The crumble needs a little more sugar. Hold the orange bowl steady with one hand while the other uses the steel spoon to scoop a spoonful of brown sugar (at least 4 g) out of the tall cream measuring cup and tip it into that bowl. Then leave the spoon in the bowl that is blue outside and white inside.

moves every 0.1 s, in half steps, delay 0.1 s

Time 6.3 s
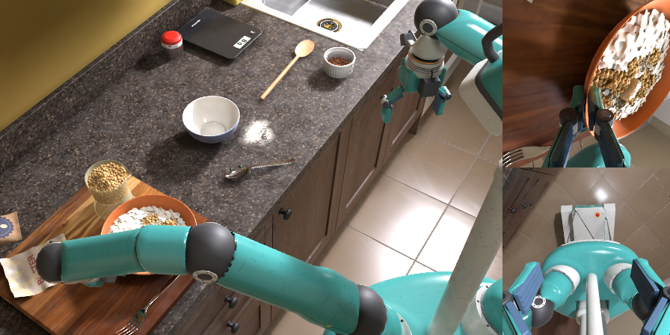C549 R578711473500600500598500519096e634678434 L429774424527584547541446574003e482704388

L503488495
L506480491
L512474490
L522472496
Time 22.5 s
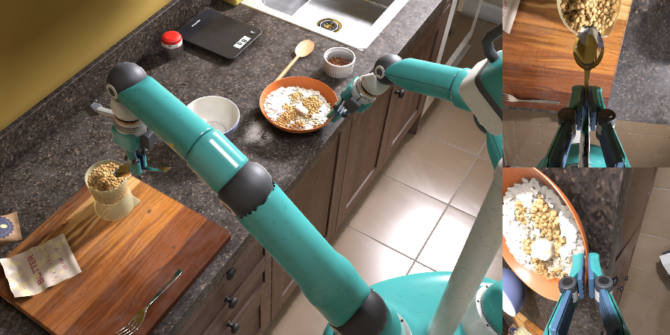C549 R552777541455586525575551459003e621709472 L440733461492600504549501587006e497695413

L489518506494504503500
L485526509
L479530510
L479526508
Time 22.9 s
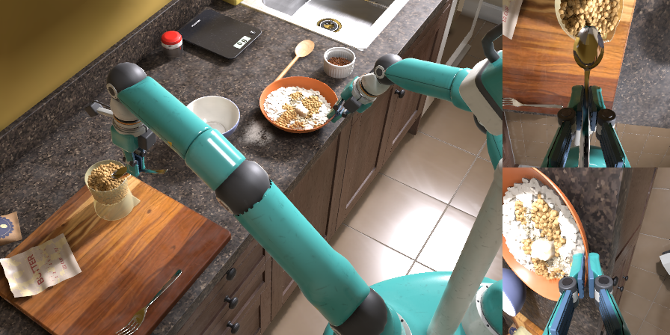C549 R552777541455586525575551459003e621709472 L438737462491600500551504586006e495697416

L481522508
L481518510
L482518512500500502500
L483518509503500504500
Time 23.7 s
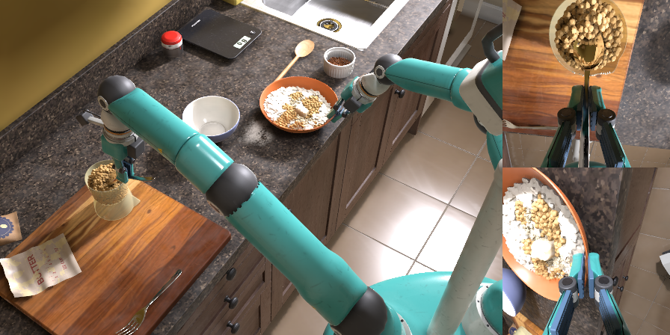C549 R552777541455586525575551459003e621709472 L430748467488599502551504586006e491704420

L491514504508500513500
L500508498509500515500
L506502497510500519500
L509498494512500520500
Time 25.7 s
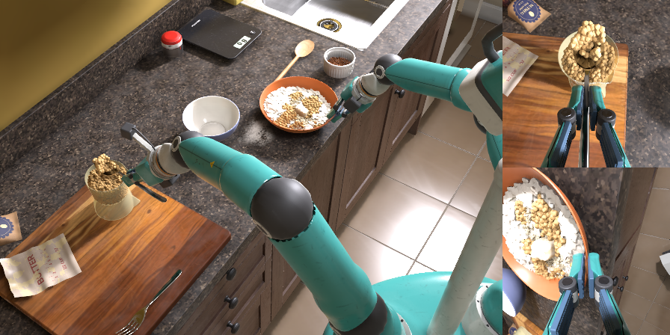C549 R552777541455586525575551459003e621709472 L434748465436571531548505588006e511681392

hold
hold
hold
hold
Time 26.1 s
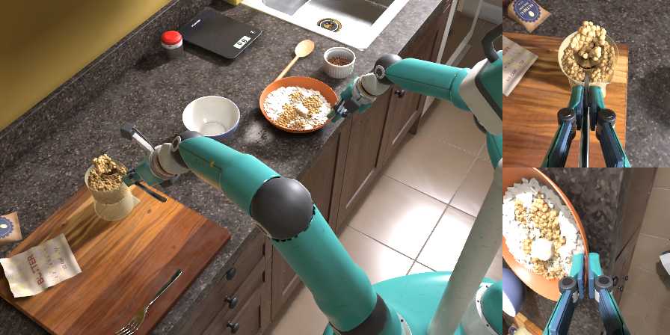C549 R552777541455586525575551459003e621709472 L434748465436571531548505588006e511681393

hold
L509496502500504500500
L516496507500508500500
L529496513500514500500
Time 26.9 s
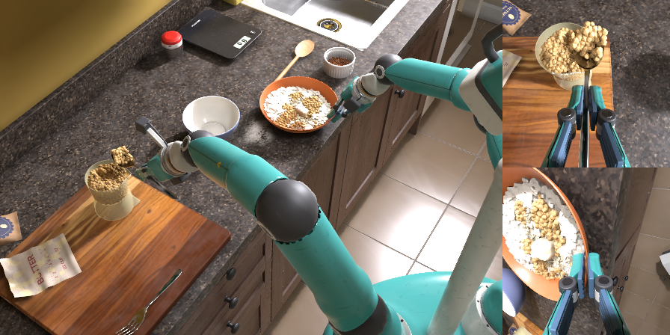C549 R552777541455586525575551459003e621709472 L443748469442571539561506579006e513680391

L571498544498536498500
L572498545500538498500
L570496546500538498500
L568498548498538498500
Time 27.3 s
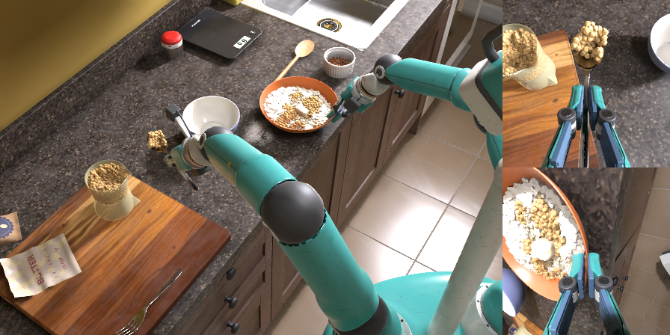C549 R552777541455586525575551459003e621709472 L457748479454572552579507561006e515679389

L569498550498538498500
L569500550498536498500
L567504551498536500500
L567508552500536500500
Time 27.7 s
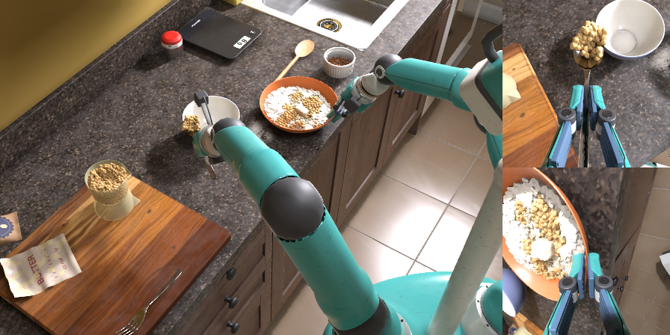C549 R552777541455586525575551459003e621709472 L472748489470574561593507537006e515679392

L565512553500536498500
L565516555498536498500
L564518557498538498500
L564520557500536498500
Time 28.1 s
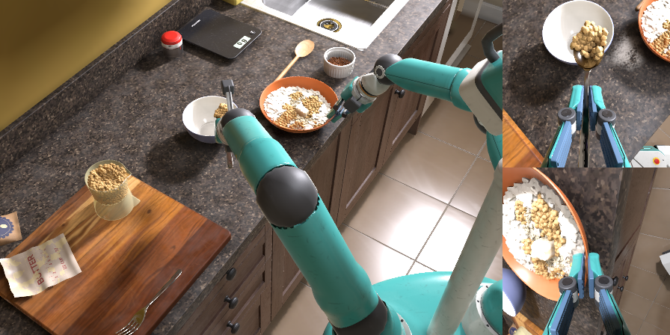C549 R552777541455586525575551459003e621709472 L486751501487575565599507512006e513681399

L564520557500536498500
L564520559500536500500
L564520561498536500500
L564520561498536498500
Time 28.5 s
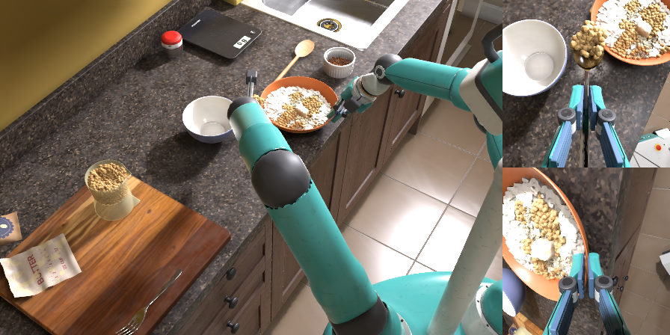C549 R552777541455586525575551459003e621709472 L501757516507576565598507482006e511686415

L562520560500534498500
L557520552499526494500
L549516544498518490500
L538514531497508484500
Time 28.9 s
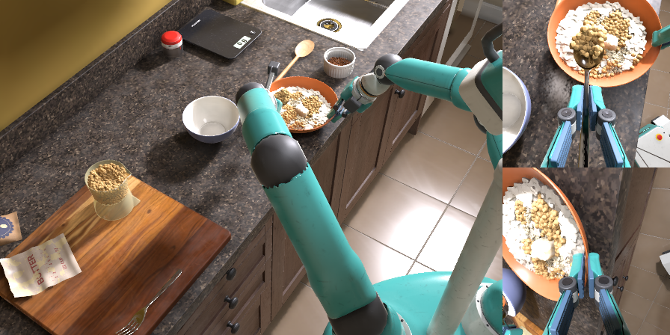C549 R552777541455586525575551459003e621709472 L512761527521577560592504462006e511691425

L530512519496498478500
L522510506495488474500
L514508497495482472500
L511506494494478471500
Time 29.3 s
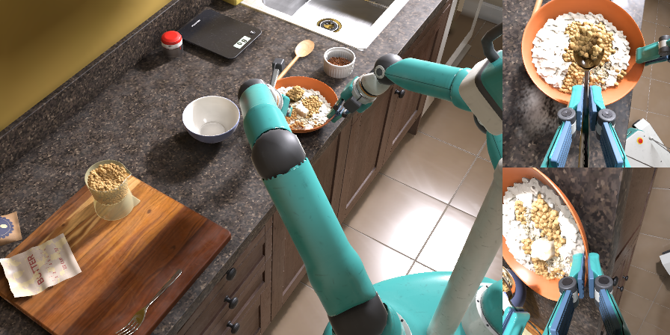C549 R552777541455586525575551459003e621709472 L519765532533574558592487464006e511695432

L511504494492476469500
L511504494492476469500
L511504494492478469500
L511502496494478469500
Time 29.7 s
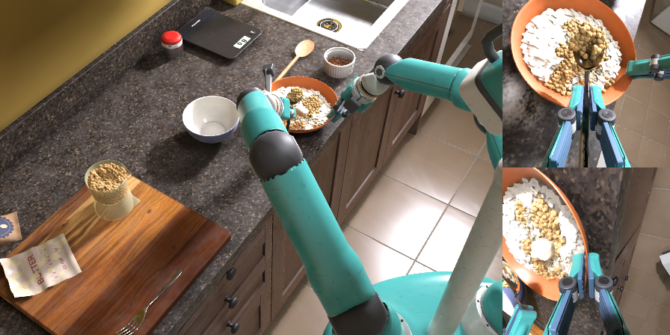C549 R552777541455586525575551459003e621709472 L521766531539570560592467479006e510695431

L512502498492478469500
L510500498492480469500
L509498496492480467500
L509494496492480467500
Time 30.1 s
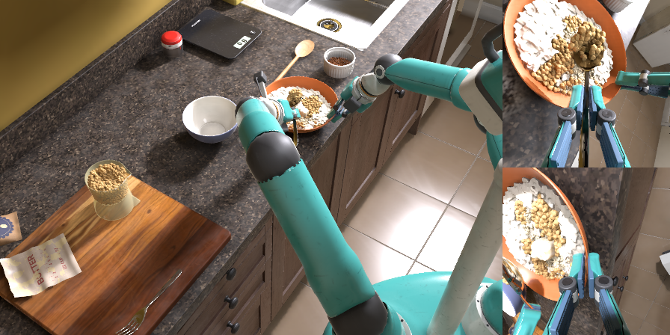C549 R552777541455586525575551459003e621709472 L524767531545563564582443498006e508696431

L510492498492482467500
L510492498492482467500
L508492499492482467500
L506490501492482467500
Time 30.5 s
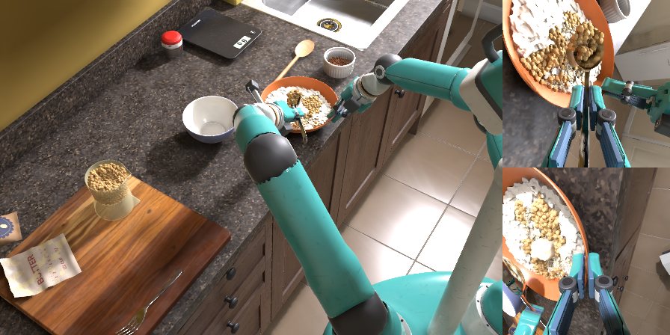C549 R552777541455586525575551459003e621709472 L526767531550556566568427511006e507697431

L506492501492482467500
L508492500492482467500
L506490501492484467500
L504488501492484467500
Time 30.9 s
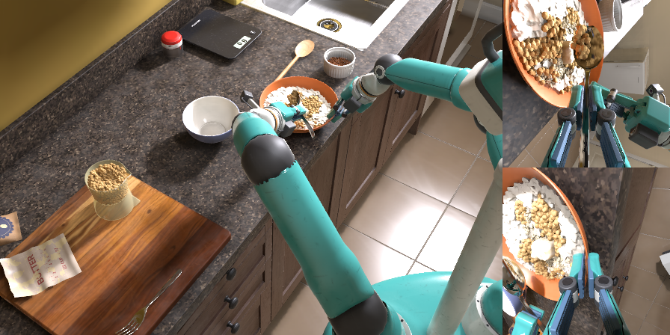C549 R552777541455586525575551459002e621709472 L527765531553548570546414524006e506698431

L504488499491484465500
L502488500491484465500
L502488502491486465500
L500488502489488465500
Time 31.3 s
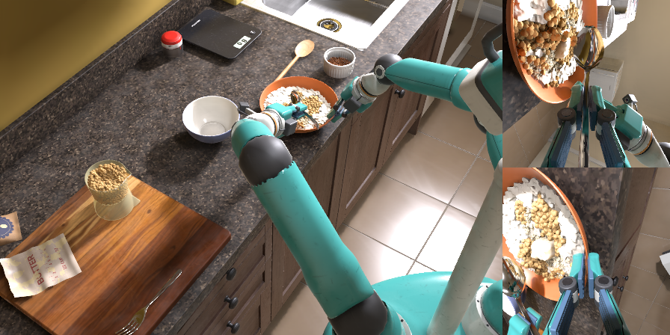C549 R552777541455586525575551459002e621709472 L528764531556539573519408534006e505698431

L500488502489488465500
L498486502491486465500
L498488502491486465500
L498488500491488465500
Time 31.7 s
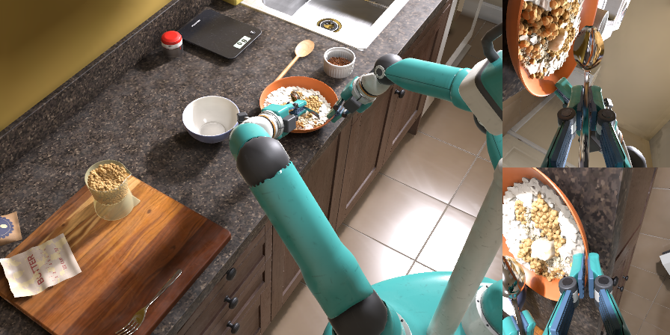C549 R552777541455586525575551459002e621709472 L528762532557530576492409541006e504700432

L498490500492488467500
L498490500493490473500
L498492502494492479500
L500494500495494485500
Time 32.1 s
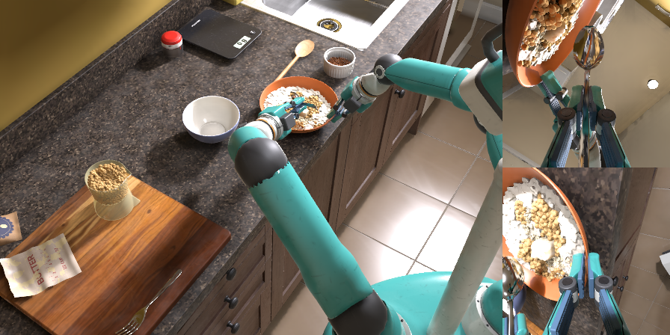C549 R552777541455586525575551459003e621709472 L527760533556521580467417545006e503701432

L500494498498496490500
L500494498
L500496500500500498500
hold
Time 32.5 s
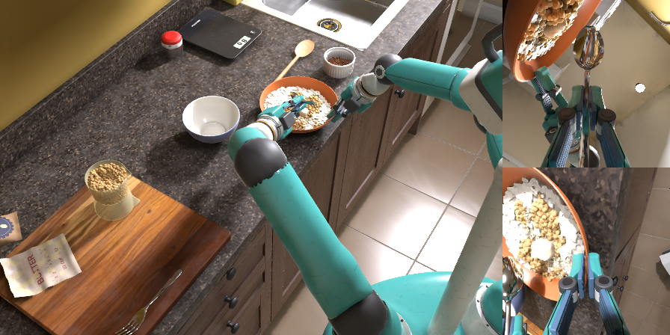C549 R552777541455586525575551459003e621709472 L527759533555518581459421546006e503701432

hold
L499492496499502506500
R500496500500502500528 L499486494498504511500
L499478494495506517500
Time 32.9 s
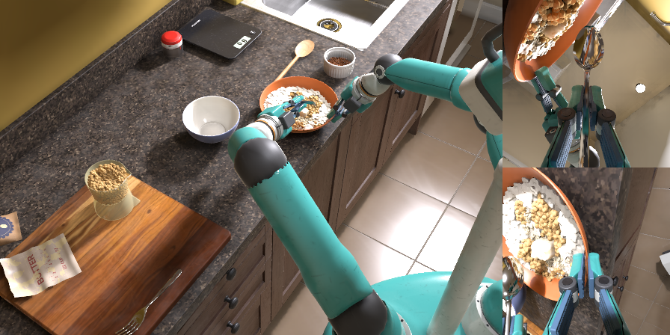C549 R552777541455586525575551459003e621709472 L527759533556520580461421547006e504700431

L499472492493510526500
L496466489492512532500
L493464487492512534500
L492466489490512534500
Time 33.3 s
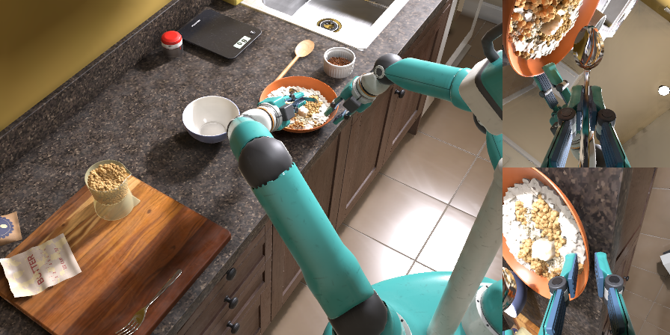C549 R552777541455586525575551458026e621709472 L526754532556533576477418553006e506696428

R502496498 L488470490490514534500
R505490495 L483476487491514536500
R509482494 L479482486491514536500
R517472491 L475484486491512536500
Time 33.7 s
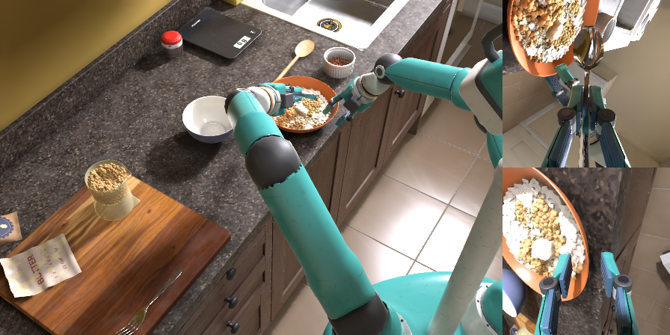C549 R552776541455586525575551458034e621708471 L524749529552552567504419559006e509692425

R529464491 L471488487491512536500
R548468495 L469490486491514536500
R565476502 L466492484490514534500
R579486509 L463498487490514534500
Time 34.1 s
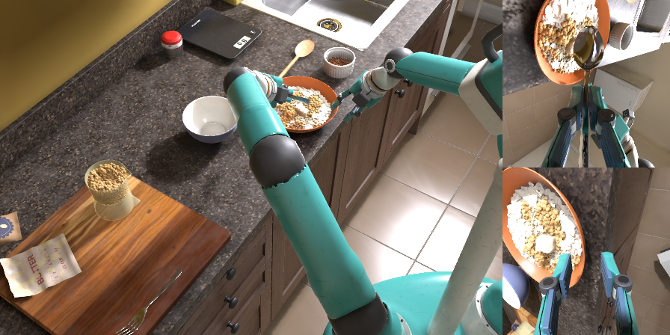C549 R558771540455586525575551458034e626703469 L518746527542569559530428563006e510691424

R588490514 L461502487491514536500
R588494516 L457504488491512536500
R582494513 L455504488491512536500
R563496509 L453506489491514536500
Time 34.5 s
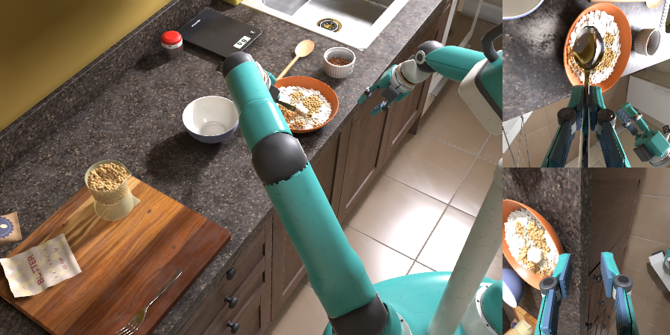C549 R578769543455586525575551458034e640699468 L508747524526584549556446563006e511691426

R540496505 L451508489490514534500
R519496503 L447512490490512534500
L445514490491512536500
L446514492491512536500
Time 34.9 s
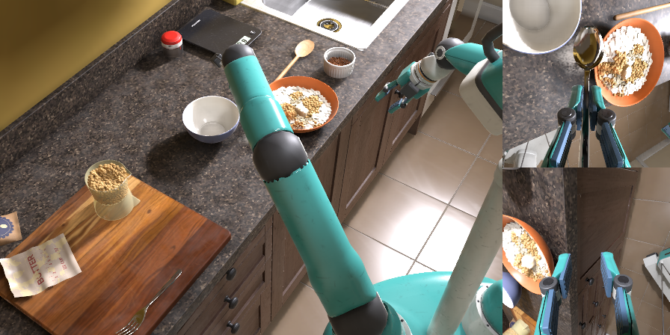C549 R586768544455586525575551458034e643699468 L498749522510591541571465560006e512692428

R500498498 L446516494491512536500
L448516496492512534500
L452514495493512530500
L464508495494508522500
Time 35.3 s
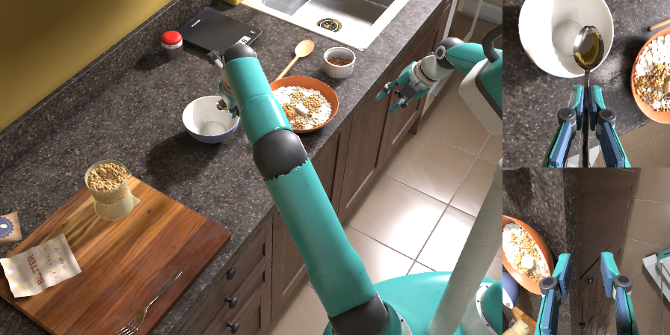C549 R586768544455586525575551458034e643699468 L487753521490593535583489555006e512694431

L479504496496504513500
L491500498499502506500
hold
hold
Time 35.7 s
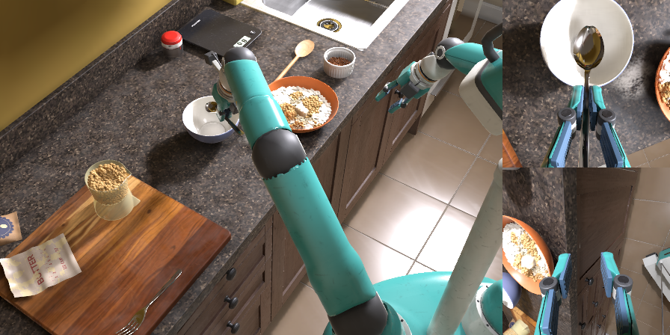C549 R586768544455586525575551458034e643699468 L481755520481592533586500551006e511695432

hold
hold
L500500500496500503500
L498504502493502503500
L494518511486502499500
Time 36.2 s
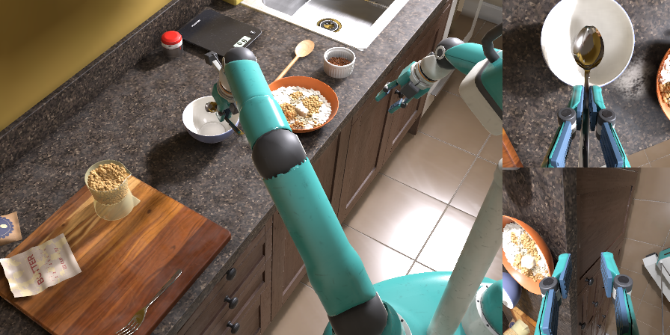C549 R586768544455586525575551458034e643699468 L481755520480593532586501551006e511695432

L489532518478502494500
L486544523476502490500
L486546523480500490500
L491538516486500492500
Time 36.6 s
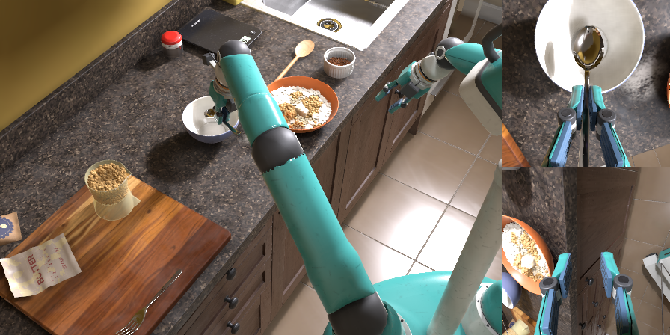C549 R586768544455586525575551458034e643699468 L479762524484597519587505549006e511706444

L494526509493500495500
L497518505
L498514502
L498510500
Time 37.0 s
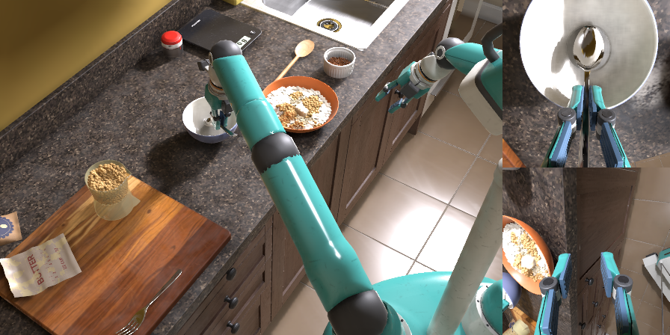C549 R586768544455586525575551458034e643699468 L478769527489599512587504549006e510718453

L500504500
L500500498
hold
hold
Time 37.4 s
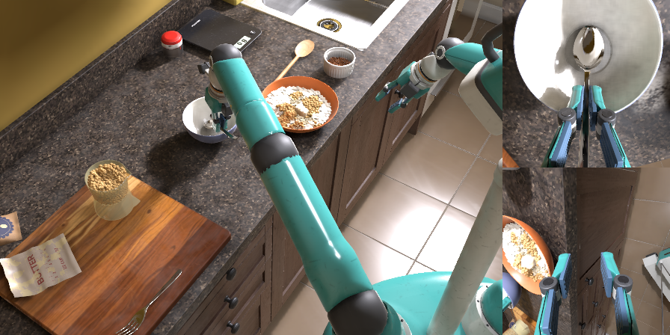C549 R586768544455586525575551458034e643699468 L478771527488599512587504549006e510718453

hold
L500496500500500500517
hold
hold
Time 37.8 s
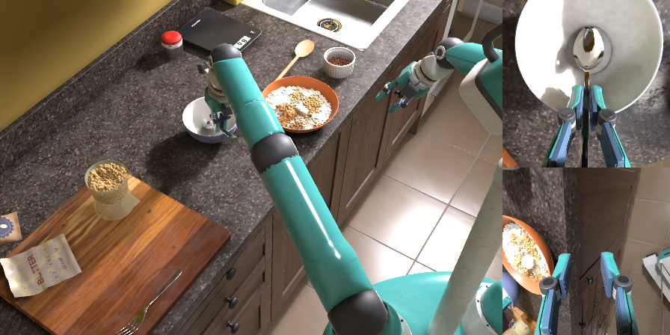C549 R586768544455586525575551458034e643699468 L478771527488599512587504549010e510719453

hold
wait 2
L502496498
L502490498
L501480496
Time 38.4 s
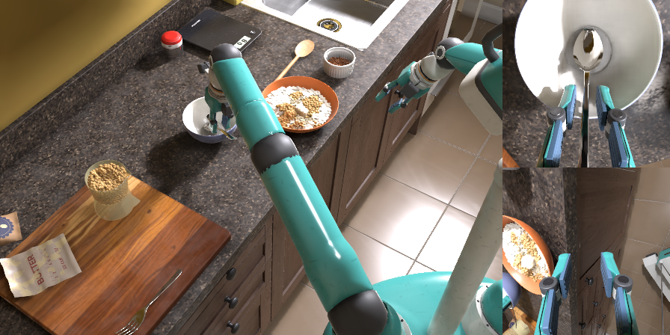C549 R586768544455586525575551458034e643699468 L478771527488599512587504549023e510718453

L503466495
L505454495
L507446495
L509442492500498498511
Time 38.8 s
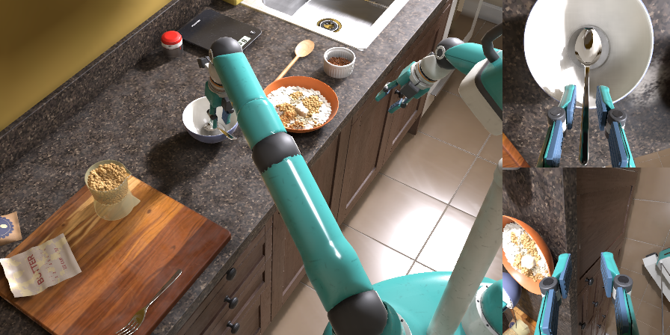C549 R586768544455586525575551458034e643699468 L478763526488599512587504549023e512718453

L517452491503496495500
L527468491506492491500
L539486491509486484500
L549500489512482479500
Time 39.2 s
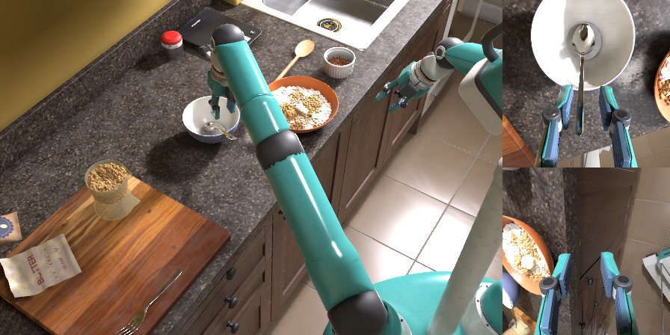C549 R586768544455586525575551458034e643699468 L482755525491599514585500552034e513714451

L553510490514480475500
L555514490515478473500
L555514492515476473500
L553510492515476473500
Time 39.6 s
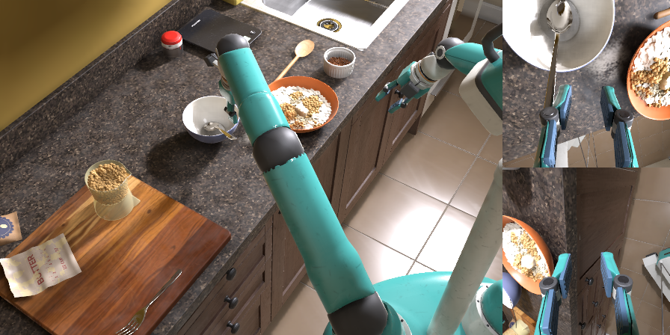C549 R586768544455586525575551458034e643699468 L493758523505597523575481563034e511703441

L550506495516478475500
L548506495516478475500
L546506497516480475500
L541508502514480475500
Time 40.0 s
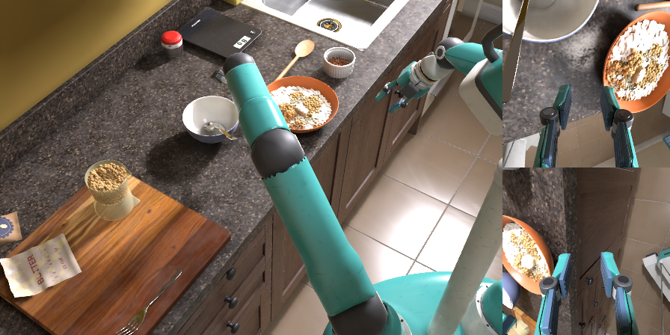C549 R586768544455586525575551458034e643699468 L504760522518592536558461571034e511696432

L536516507510484480500
L531528514508488486500
L524534520507494493500
L518534519503498495500
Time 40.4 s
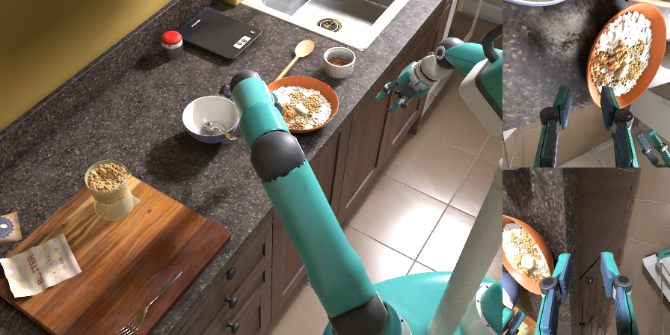C549 R586768544455586525575551458034e643699468 L512765525526585547542447574034e511695431

L511528514
L506518511
hold
hold
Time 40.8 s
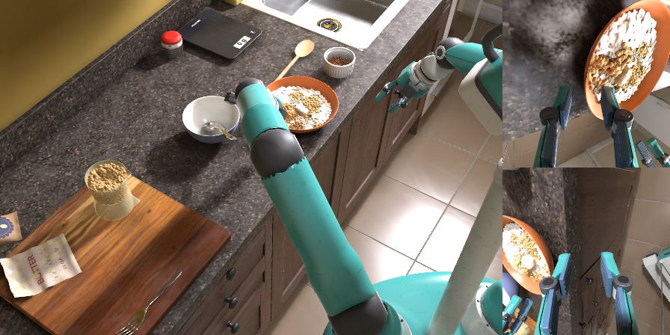C549 R586768544455586525575551458034e643699468 L514771528527584547541446573034e510697434

L502496498
hold
hold
hold
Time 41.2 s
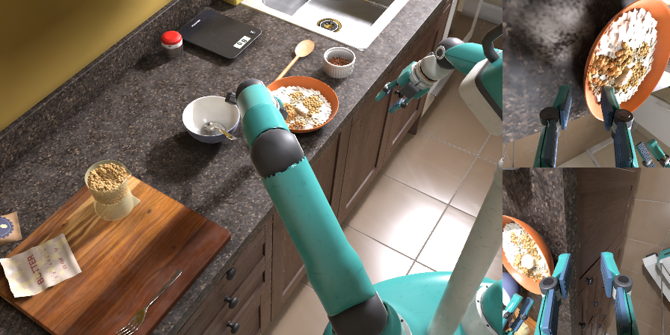C549 R586768544455586525575551458034e643699468 L515771528527584547541446573034e510697434

L500502502
L503508504
L506516509
L508522513
L509524515
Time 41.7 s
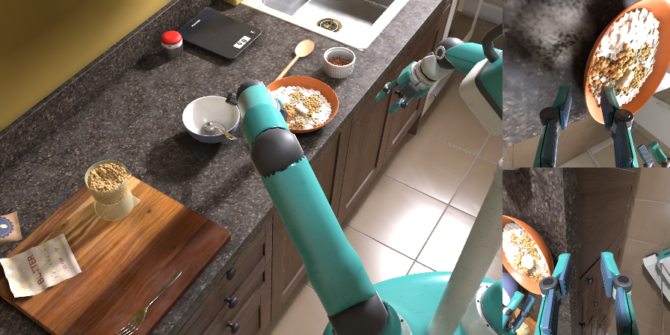C549 R586768544455586525575551458034e643699468 L515774530527584547541446573034e511699437

L508522513
L508518511
L505510507
hold
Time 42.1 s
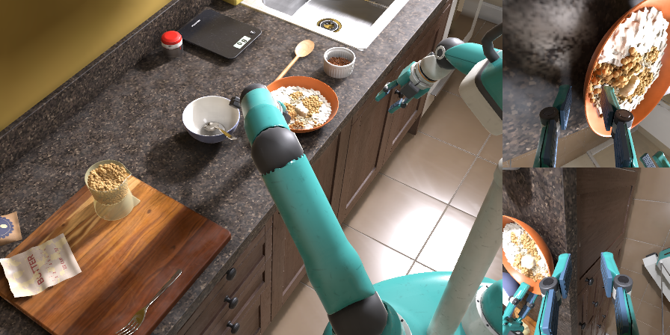C549 R586768544455586525575551458034e643699468 L517779532527584547541446573034e511701439

L500498500
L500496498500500500466
L500498498
hold
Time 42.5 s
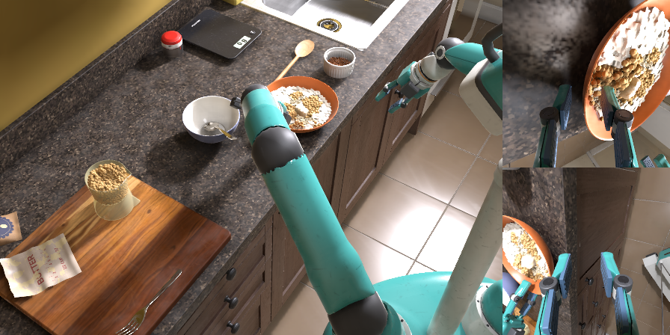C549 R586768544455586525575551458034e643699468 L517779533527584547541446573030e511702440

hold
hold
hold
hold
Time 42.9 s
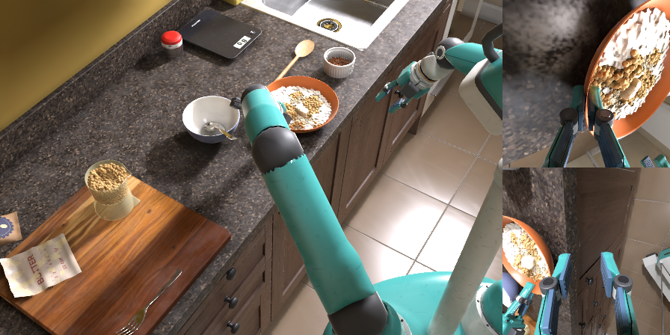C549 R586768544455586525575551458034e643699468 L517780533527584547541446574003e511702440

hold
hold
hold
hold
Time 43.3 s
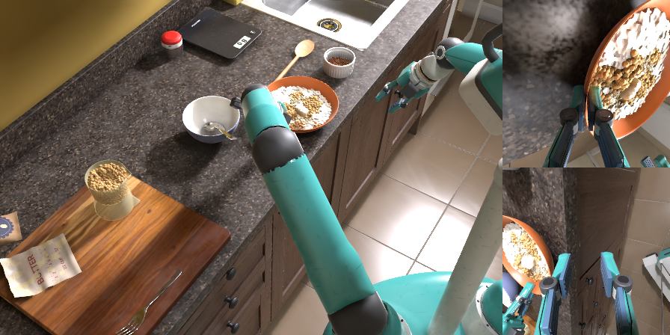C549 R586768544455586525575551458034e643699468 L517780533527584547541446574003e511702440

hold
hold
L502492500
L502486500
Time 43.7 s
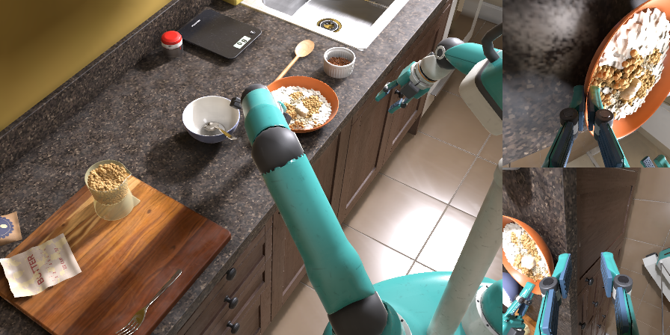C549 R586768544455586525575551458034e643699468 L517780533527584547541446574003e511702440

L502476500
L500466498
L499458496
L497450494
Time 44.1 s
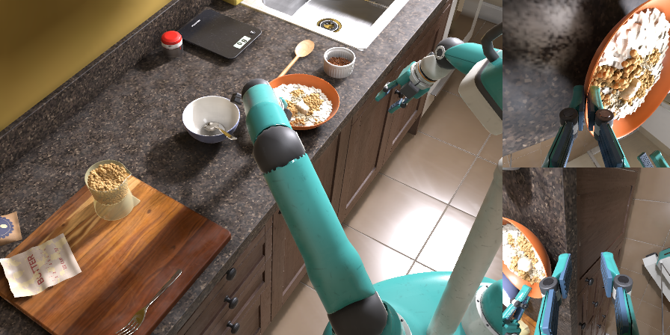C549 R586768544455586525575551458034e643699468 L517776533526585546541447574003e512701439

L495446485506500499500
L491446471
L487448454
L481446443
